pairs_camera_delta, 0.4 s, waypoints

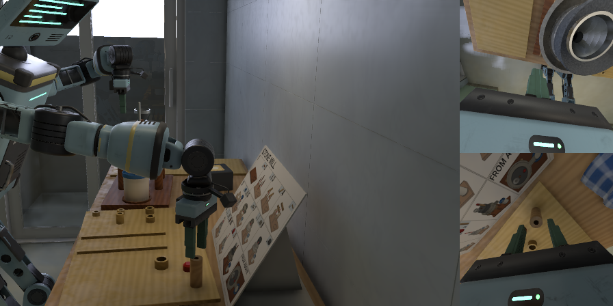R -75 211 1014, -4 97 24, -39 20 -90, 44. L -408 -164 1738, -2 97 26, 10 26 -96, 0. Base. Camera 1358, 3 -97 -24

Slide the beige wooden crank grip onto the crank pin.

R: position x=-1 y=+42 z=+11 rotation rx=-0.1 ry=+0.1 rz=-0.4 | base forward=+0 left=+0 turn_left=+0.0
